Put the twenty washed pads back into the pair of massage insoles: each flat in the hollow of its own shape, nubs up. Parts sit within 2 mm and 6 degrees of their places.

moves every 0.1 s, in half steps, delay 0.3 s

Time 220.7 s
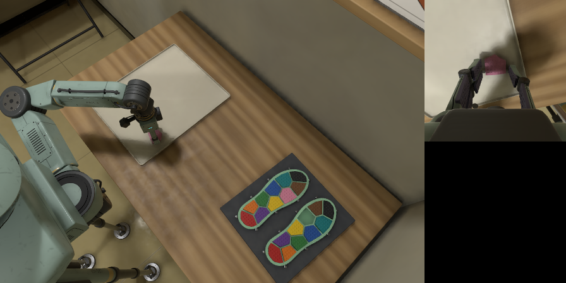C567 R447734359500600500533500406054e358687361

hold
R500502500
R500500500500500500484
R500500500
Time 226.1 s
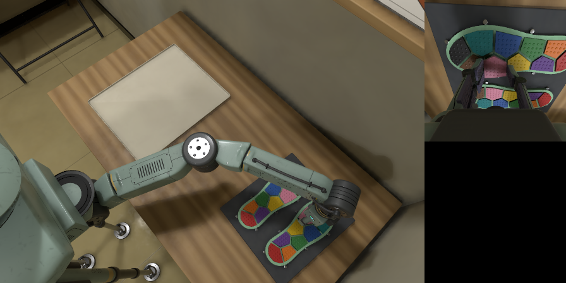C567 R576730286500600500422500437046e494682320

R500508500
hold
R500502500
hold
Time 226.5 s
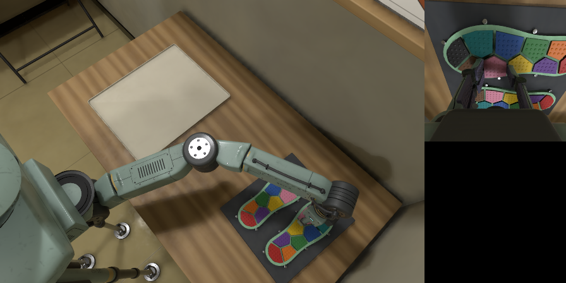C567 R576732286500600500422500437046e494683320

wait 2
R500502500500502500510
R500502500500502500506
R500502500500500500500
R500502500
hold
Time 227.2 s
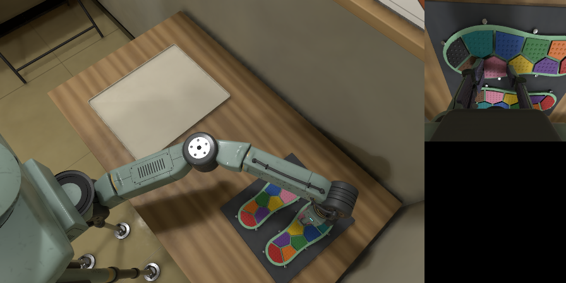C567 R576732286500600500422500437047e494683321

hold
R500490500
R500476500
R496454501e494472494
R489438506e490462499
R474430514
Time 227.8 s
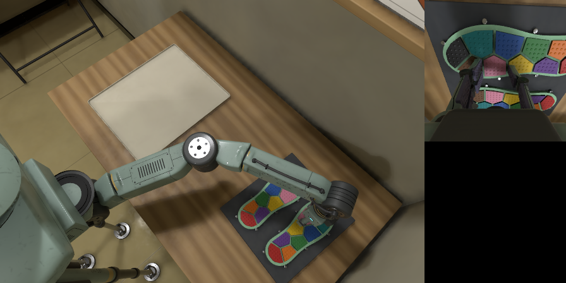C567 R576731286500600500422500437052e494682320

R462428518500500500540
R452430522500500500540
R446428525500500500540
R446430525499500501540e464460538
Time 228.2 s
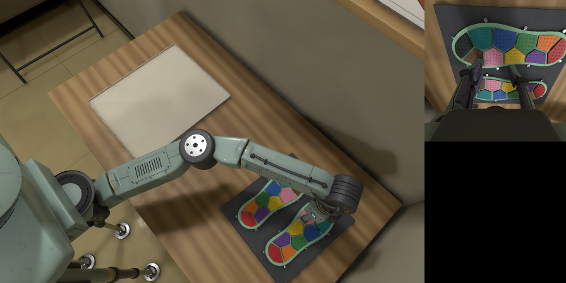C567 R573720287500600500422500437052e491676321

R455436522500500503540e469460525
R465452515500500503540
R474468511499500501535
R484486507
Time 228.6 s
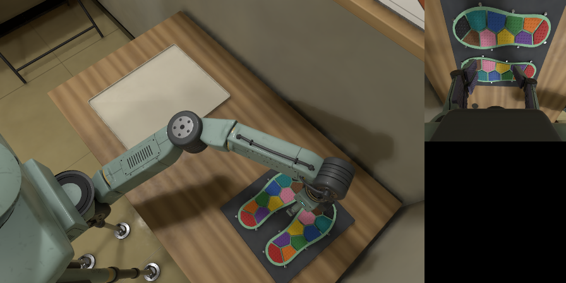C567 R563705292501600500422501437077e484669330

R493494504
hold
hold
hold
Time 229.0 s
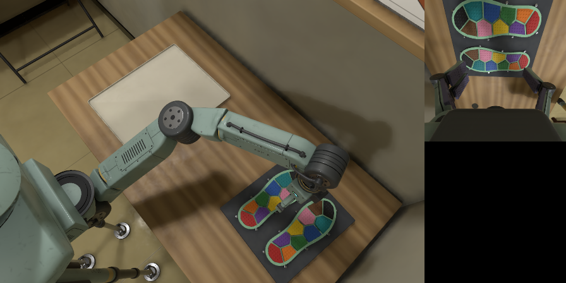C567 R557697295500600500422500437116e480664334

hold
hold
hold
hold
